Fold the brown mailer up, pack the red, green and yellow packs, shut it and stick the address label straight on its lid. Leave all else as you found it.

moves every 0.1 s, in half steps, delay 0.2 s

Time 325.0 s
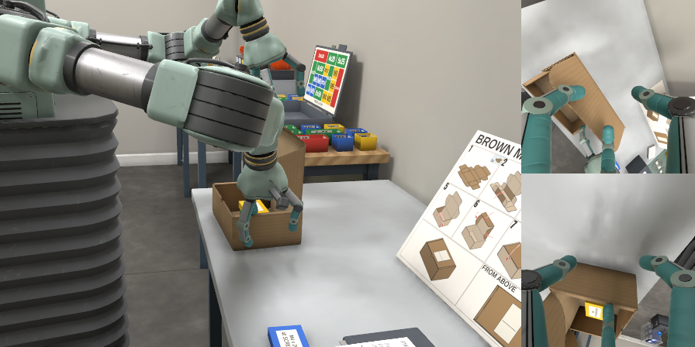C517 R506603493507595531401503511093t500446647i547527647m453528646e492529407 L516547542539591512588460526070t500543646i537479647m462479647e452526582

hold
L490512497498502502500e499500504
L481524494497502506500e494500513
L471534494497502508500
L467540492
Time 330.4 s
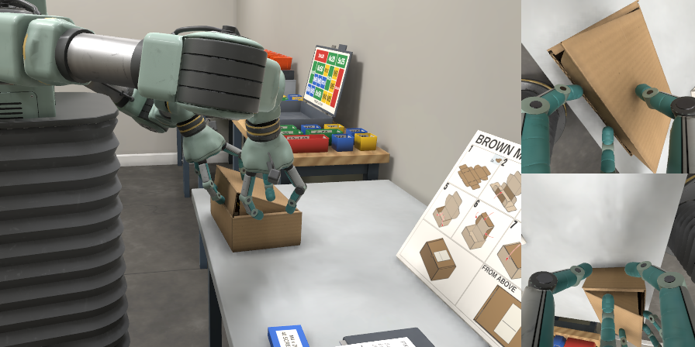C517 R510588482515596523411503545045t500471647i527515647m473515647e490518400 L483596531542590512586456525078t500549647i540477646m460477647e434564587

R508482481501550504500t500505500i495497499m505497499 L488526498497500510500t500497500i502498500m497498500
R508480481500550502500t500506499i493496498m507496498 L490528499497500508500
R507480479498550502500t500500501i500500501m500500501 L492526499
R507480479498550502500t500500501i499499500m501500500 L494520501
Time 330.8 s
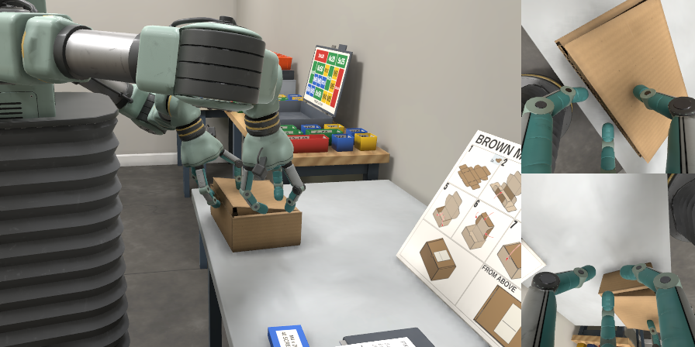C517 R512585478519596518429501570033t500475645i521512645m479512645e490515399 L481601531536593511589463526072t500547647i537479646m463479646e433566586

R508480481500552502500t500497501i504502502m496502502e503474508 L496506501500500502500
R508480481501552504500 L496476501501500504500t500497500
R508482481500552502500m498501501 L498442502499500506500
R508484481503550504500 L513412520496500515500e548418524
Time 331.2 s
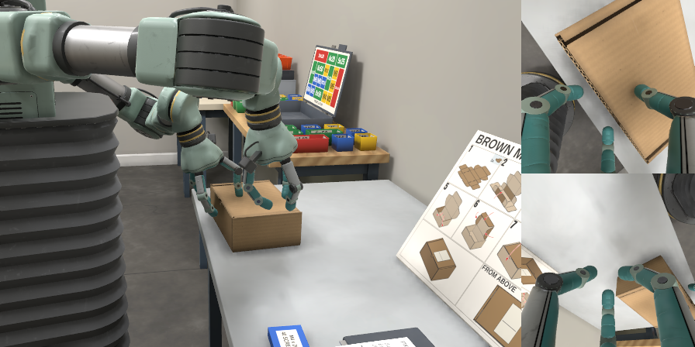C517 R513583475522597513448501585034t500474646i522512646m478512646e490511400 L480604531535593510590464526076t500547647i539477646m460477647e432567586

R506486483508548503500 L530398542493500523500t500501500
R506490485514546502500 L540412575493500525500t500501500
R504492487520544501500 L542434601493500523500
R502494488524544501500 L540456622492500519500e475470556
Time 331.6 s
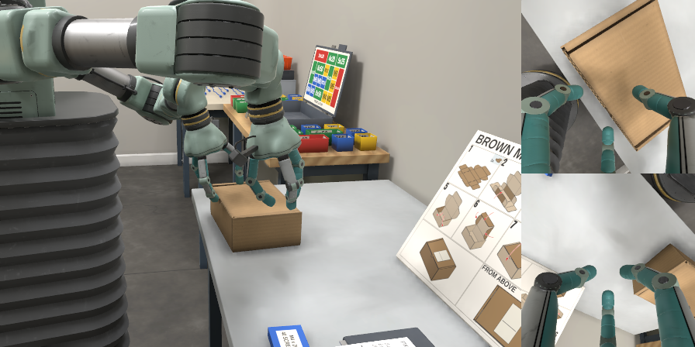C517 R515581472523597509473498596037t500474646i523513646m477513646e489510399 L483592534527596508592472527075t500545647i539477646m460477647e438553591

R500496488524544501500 L540466632494500517500e468482551
R502496488526544499500 L538470634494500517500e473484542
R503498490526544499500 L537474626496500515500
R503498490526544499500 L527482593497500510500
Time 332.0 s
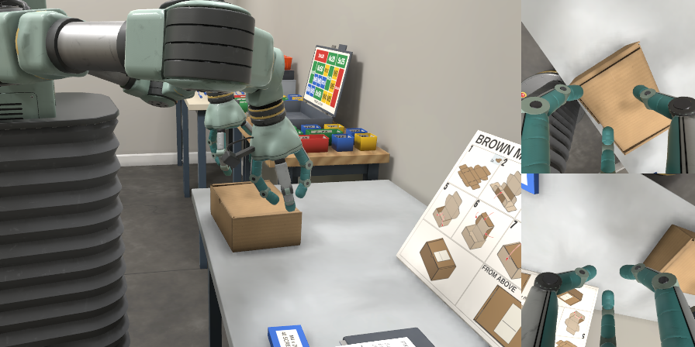C517 R516580470525596515497485599037t500474646i523513646m477513646e486511393 L489585552516599505595483528075t500545647i539477646m460477647e434548599

R502498488526544501500
R502496488526542501500 L503494522
R502498488526542501500
R502498488526542501500
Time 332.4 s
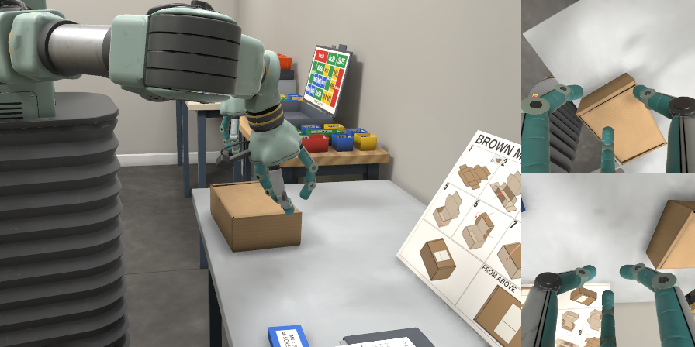C517 R517580469530593522520472594037t500474646i523513646m477513646e482513388 L493582566510599503596490528075t500545647i539477646m460477647e433546603

R503498490526544501500
R501498490526544501500
R501498490526544499500
R501498490526544499500
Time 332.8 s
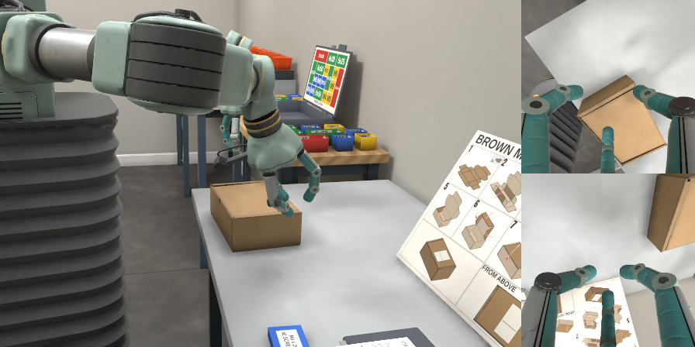C517 R518580467536589528543458580037t500474646i523513646m477513646e479516383 L493582567510599503596490528075t500545647i539477646m460477647e433546603

R501498490526544499500
R501496492526542501500
R503498490526542501500
R503498490526544501500
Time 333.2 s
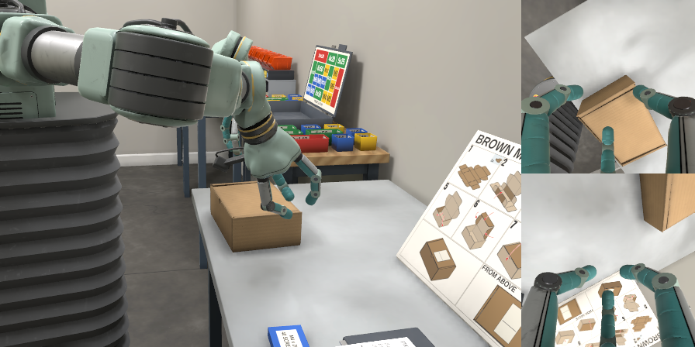C517 R519580465543585530558449563037t500474646i523513646m477513646e476518380 L493582567510599503596490528075t500545647i539477646m460477647e433546603

R501498490526544499500
R501498492526544499500
R501498492524542499500
R499498494518530500500
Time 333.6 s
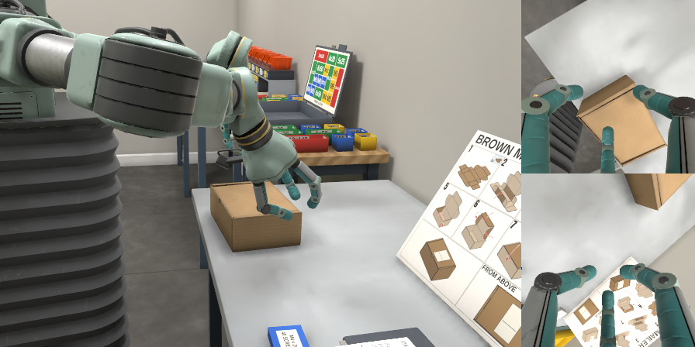C517 R520580463551580531572441537037t500474646i523513646m477513646e473520378 L493582566510599503596490528075t500545647i539477646m460477647e433546603

hold
hold
hold
hold
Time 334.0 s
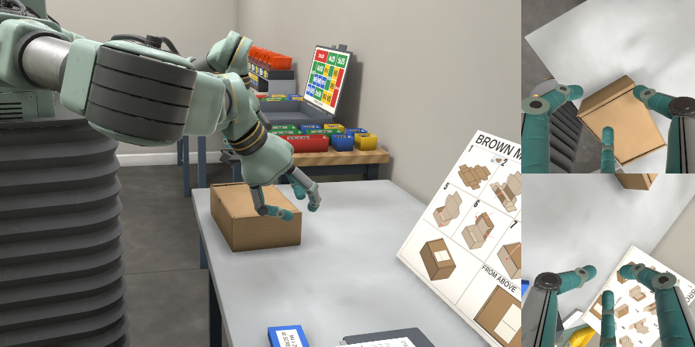C517 R520580462555578530576438522037t500474646i523513646m477513646e472521377 L493582566510599503596490528075t500545647i539477646m460477647e433546603

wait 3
R496496501 L496496503
hold
hold
B499501495
B496503483
B492505465
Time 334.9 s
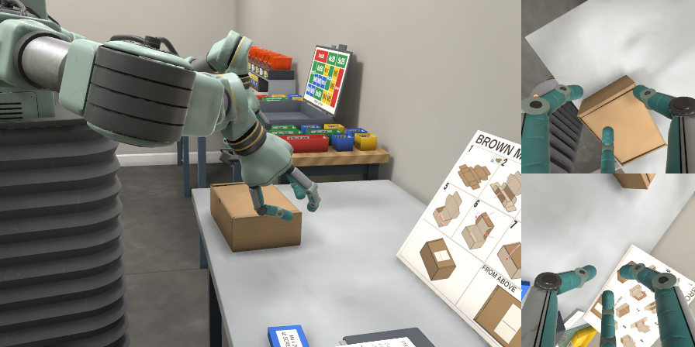C517 R520580462555578530576438522037t500474646i523513646m477513646e472521377 L493582566510599503596490527075t500545647i539477646m460477647e433546603

B488508448
B485510438
B484511434
B485510437
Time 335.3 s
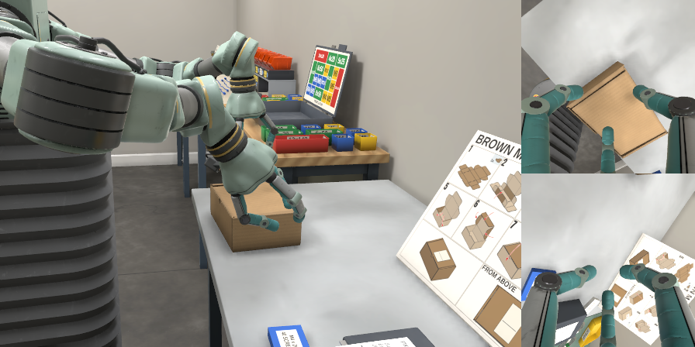C517 R509580445558578523578438511037t500474646i523513646m477513646e450521367 L497582552510599502598490514075t500545647i539477646m460477647e442546596

B487509446
B491506462
B496503480
hold
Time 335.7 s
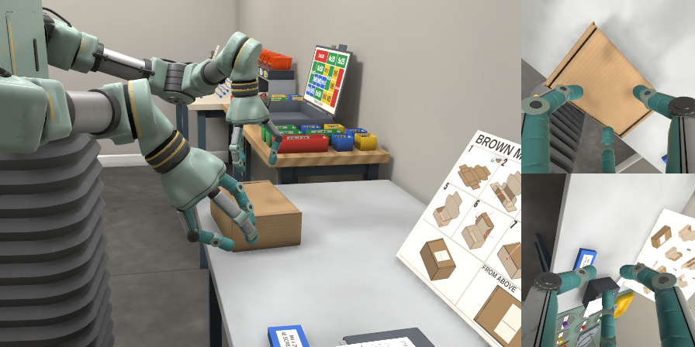C517 R494580427561578513579438499037t500474646i523513646m477513646e424521359 L499582534511599500599489499075t500545647i539477646m460477647e452546586

hold
hold
hold
hold
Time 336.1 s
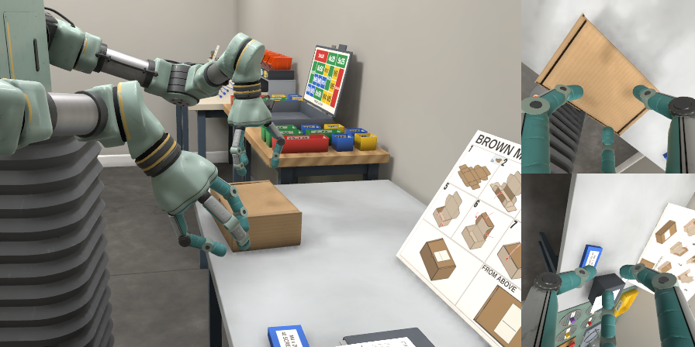C517 R494580426561578513579439498037t500474646i523513646m477513646e423521359 L500582533510599500599490498075t500545647i539477646m460477647e452546586

hold
hold
hold
hold
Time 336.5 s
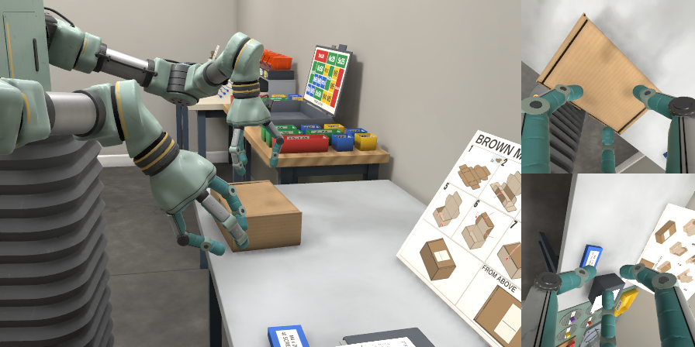C517 R493580426561578513579438498037t500474646i523513646m477513646e422521358 L499582533511599500599489498075t500545647i539477646m460477647e452546586

hold
hold
R522500465499494494500 Lt500494500i495503500m505503500
R545504425501488490500 Lt500488500i490506500m510506500
R564508393502482486500 Lt500488500i490506500m510506500
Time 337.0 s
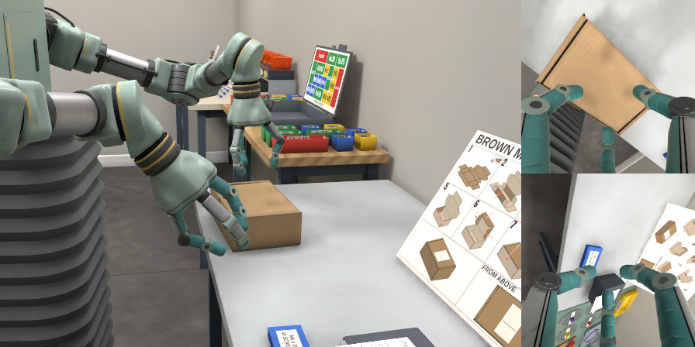C517 R494580426561578513579438498037t500474646i523513646m477513646e422521358 L499582533510599500599490498075t500545647i539477646m460477647e452546586

R571508380502480484500 Lt500487500i490506500m510506500
R569512378501480480500 Lt500488500i490506500m511506500
R561516383501482476500 Lt500494500i491505500m509505500
R542528392504484467500 Lt500496500i496502500m505503500
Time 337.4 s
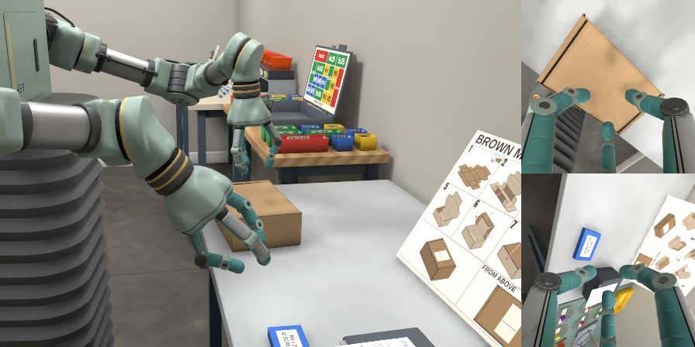C517 R503582410565574519575433505037t500474646i523513646m477513646e413520354 L499582533511599500599489498048t500530647i528484646m471483647e452546586

R522536406505486461500
R506536427503490463500 Lt500494498i496502498m505503498
R498528452502492471500 Lt500499500i498501500m501501500
R496520470503494479500
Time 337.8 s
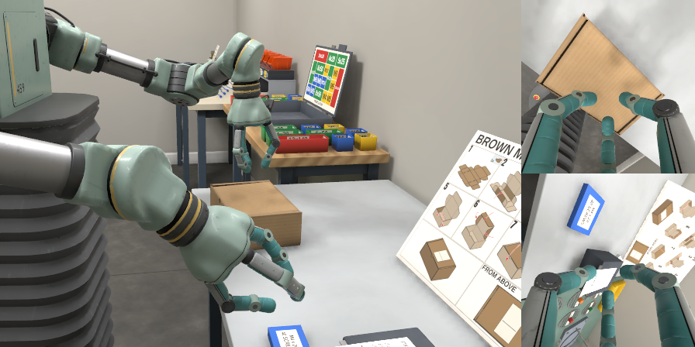C517 R511587394574562527562422509037t500474646i523513646m477513646e407522353 L499582533510599500599490498035t500525647i522487646m478487647e452546586

R495516478504496483500
R496516482504496485500
R495516480502496486500
R495518476502496484500
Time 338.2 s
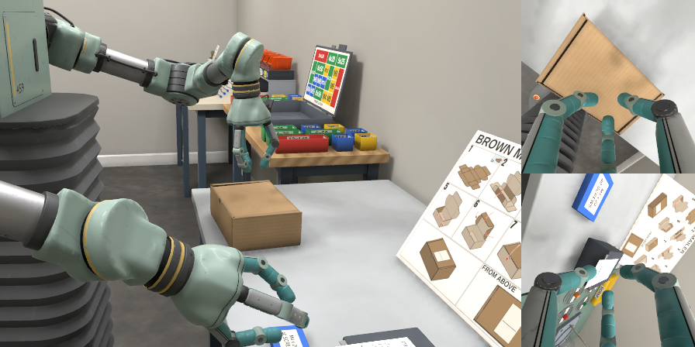C517 R511590388580552530552415509037t500474646i523513646m477513646e404526352 L499582533511599500599489498031t500524647i521488646m479488647e452546586

R494522471502496482500
R493526465503496479500e477568509
R495528460503496477500e480570513
R493526463503496477500e486566514
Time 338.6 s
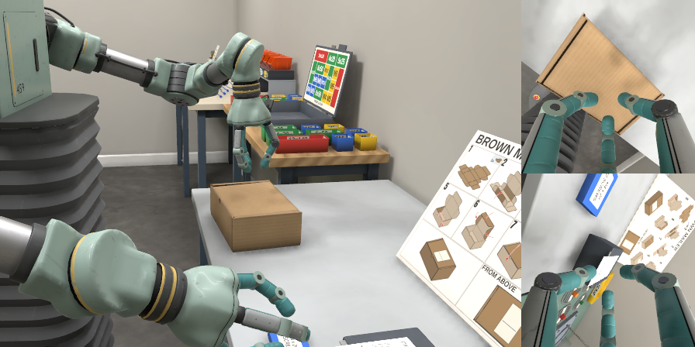C517 R511593384583544533544411509037t500474646i523513646m477513646e401533353 L499582533510599500599490498031t500524647i521488646m479488647e452546586

R493518475
R494508487
hold
hold
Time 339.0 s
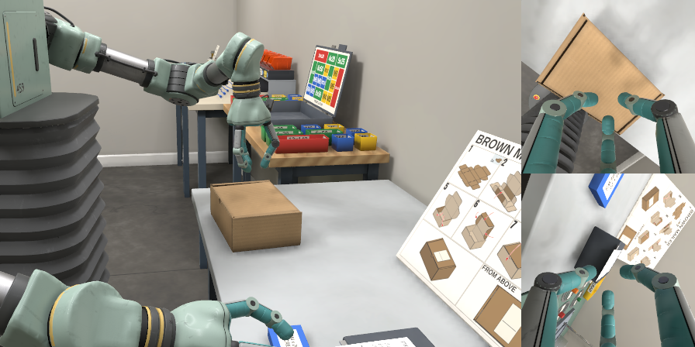C517 R511597379587535536534406508037t500474646i523513646m477513646e399541354 L499582533511599500599489498031t500524647i521488646m479488647e452546586

hold
R517506506501500494500
R538516509503500490500
R554524515504500485500
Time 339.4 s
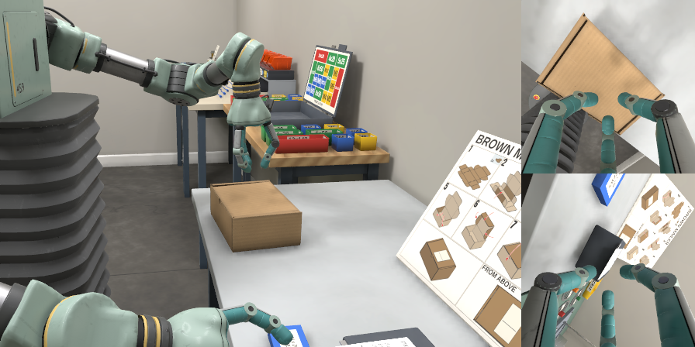C517 R511597378587534536533406508037t500474646i523513646m477513646e399541355 L499582533510599500599490498031t500524647i521488646m479488647e452546586

R561526516504500485500
R557518517
R550508515
R547500516
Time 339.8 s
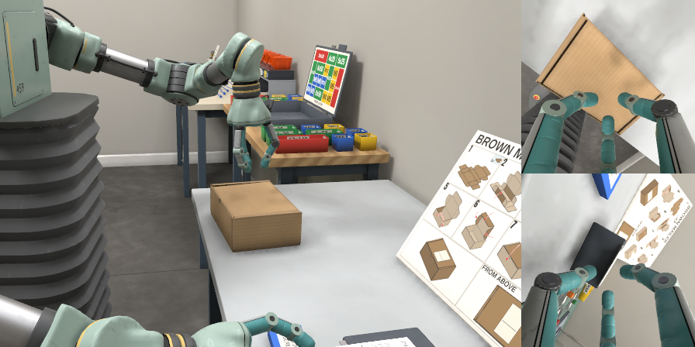C517 R521601380589526536526404506037t500474646i523513646m477513646e406551360 L499582533510599500599490498031t500524647i521488646m479488647e452546586

R542496515
R530494510
hold
R504496503
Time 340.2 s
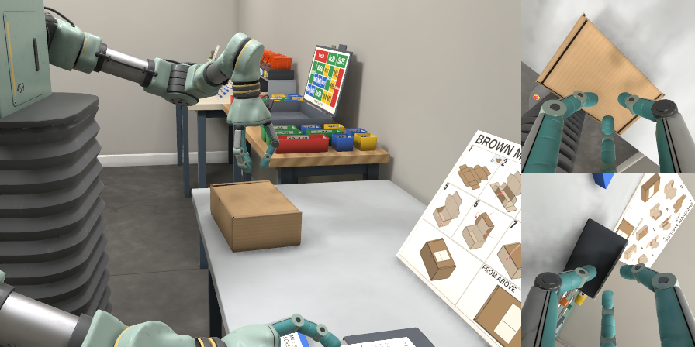C517 R528602382590526536525403506037t500474646i523513646m477513646e412553363 L499582533511599500599490498031t500524647i521488646m479488647e452546586

hold
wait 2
Rt500504500i496498500m504498500
hold
Rt500504500i496498500m504498500
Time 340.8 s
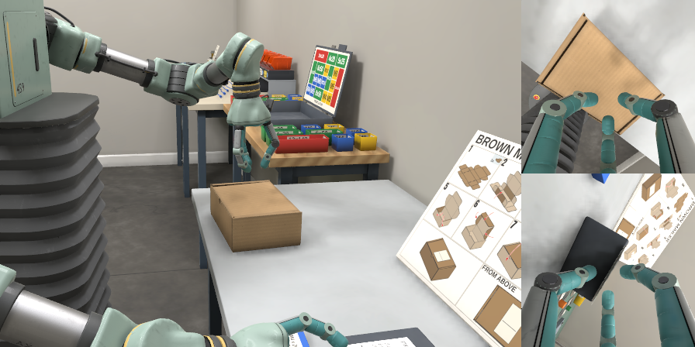C517 R529602383590526536525403506037t500474646i523513646m477513646e413553364 L499582533511599500599489498031t500524647i521488646m479488647e452546586

Rt500504500i496498500m504498500
Rt500504500i496498500m504498500
Rt500504500i496498500m504498500
Rt500504500i496498500m504498500
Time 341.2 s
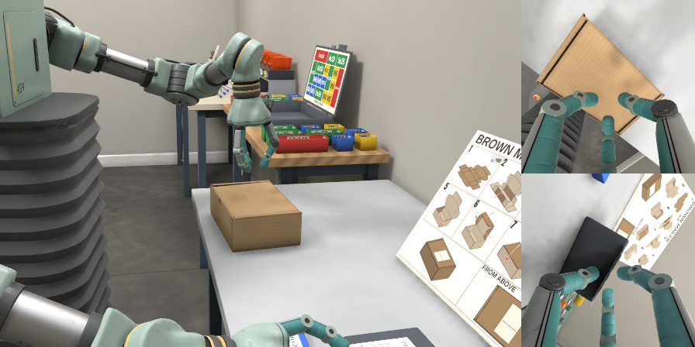C517 R529602383590526536525403506026t500479646i518511647m482510646e413553364 L499582533510599500599490498031t500524647i521488646m479488647e452546586

Rt500504500i496498500m504498500
Rt500504500i496497500m504498500
Rt500504500i496497500m504497500
Rt500504500i496497500m504497500
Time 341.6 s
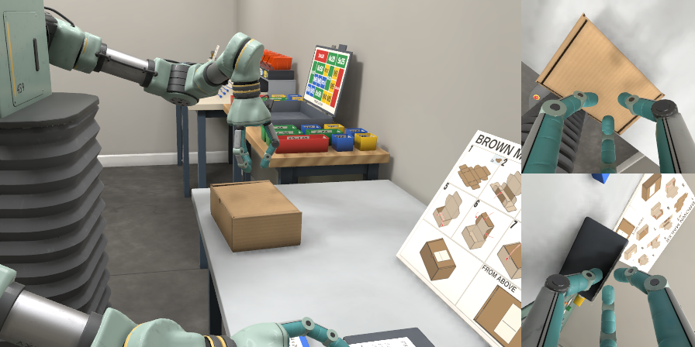C517 R529602383590526536525403506016t500484646i514508647m486508647e413553364 L499582533510599500599490498031t500524647i521488646m479488647e452546586

Rt500504500i495498500m504497500
Rt500504500i495498500m505497500
Rt500504501i495497500m505497500
Rt500504500i495497499m505497499
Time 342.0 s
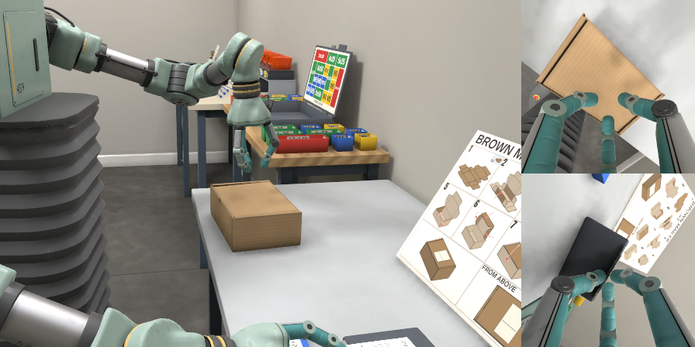C517 R529602383590526536525403506006t500489646i509505647m490506647e413553364 L499582533510599500599490498031t500524647i521488646m479488647e452546586

Rt500502498i496497497m504497497
Rt500507495i490494493m510493493
Rt500512493i485491489m515490489
Rt500512493i485491489m516490489
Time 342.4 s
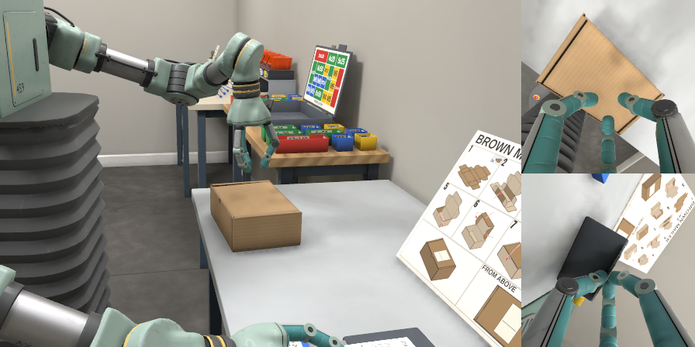C517 R529602383590526536525403506001t500490646i506504646m493505647e413553364 L499582533510599500599490498031t500524647i521488646m479488647e452546586

hold
Rt500511494i485490489
hold
hold
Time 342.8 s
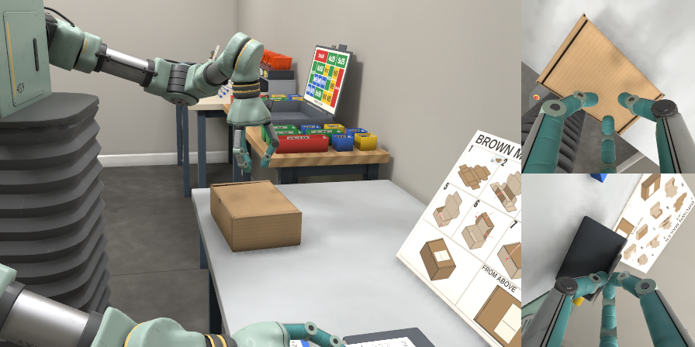C517 R529601383590525536525403506000t500492646i505504646m494505646e413553364 L499582533510599500599490498031t500524647i521488646m479488647e452546586

R490500499
R484498498
R479498497
R471494496t500511494
R457482492
R446468489t500512493
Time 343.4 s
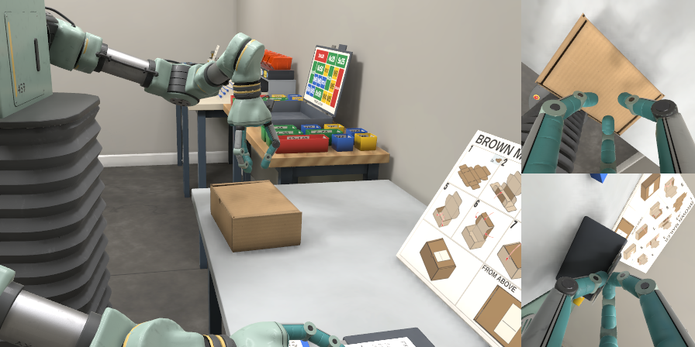C517 R528601383590525536525403506000t500491646i505504646m494504646e412553363 L500582533510599500599490498031t500524647i521488646m479488647e452546586

R455450492499500504500
R471436498497500508500i485491490
R486426502496500515500
R494422503496498519500
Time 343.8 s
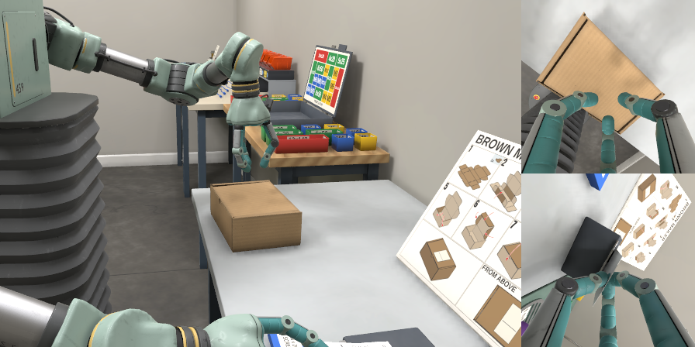C517 R521596381589527536527404506000t500492646i505503645m494504646e405547358 L499582533511599500599489498031t500524647i521488646m479488647e452546586

R494426503496498519500
R494432501496500517500
R494444499496500515500
R494460497497502508500
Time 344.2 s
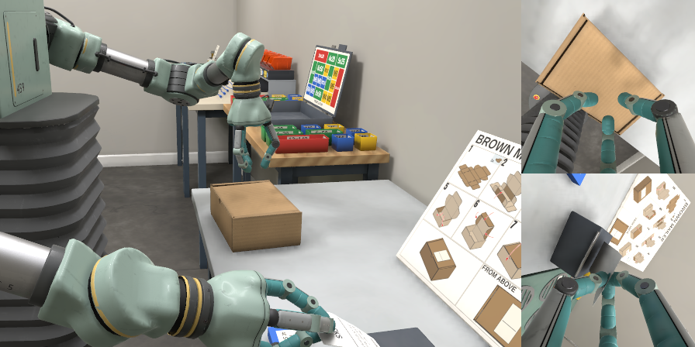C517 R521585381586536536536407509000t500492646i505503645m494503646e406532354 L499582533510599500599490498031t500524647i521488646m479488647e452546586

hold
hold
hold
hold
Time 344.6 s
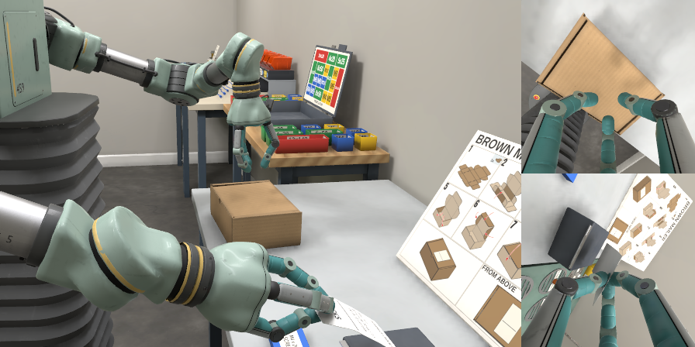C517 R520580380585540535539409510000t500492646i505503645m494503646e407526353 L499582533511599500599489498031t500524647i521488646m479488647e452546586

R497496535498500502500 L499502524500492502500
R493496568499498506500 L502504548499484506500
R491494598499498508500 L505508570499476508500
R491494612497498508500 L507510582497472508500
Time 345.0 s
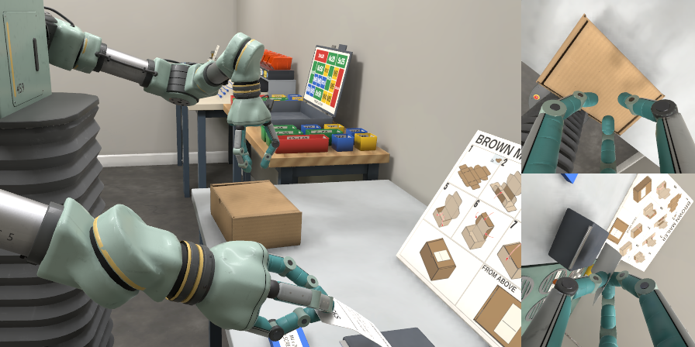C517 R520580384584541535541409510000t500492646i505503645m494503646e407525353 L500582535509600500600490501031t500524647i521488646m479488647e452546587

R489494618497500508500 L508512588497470510500
R486494625497500510500e557470517 L508512594497468510500
R485494633498498512500e565470522 L509512598500466512500
R484494641496498513500e579472530 L506510578499472508500
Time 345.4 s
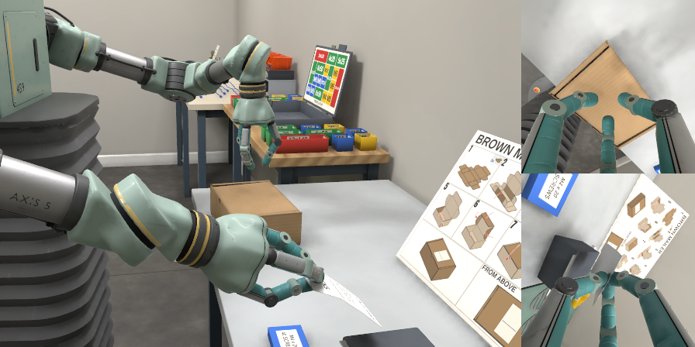C517 R519580402582545535545411511000t500492646i505503645m494503646e413521355 L501584549504600500599496516031t500524647i521488646m479488647e448545594

R485496645496498513500 L502506548
R485496647496498513500
R485494647496498513500
R485494647496498513500e606492567
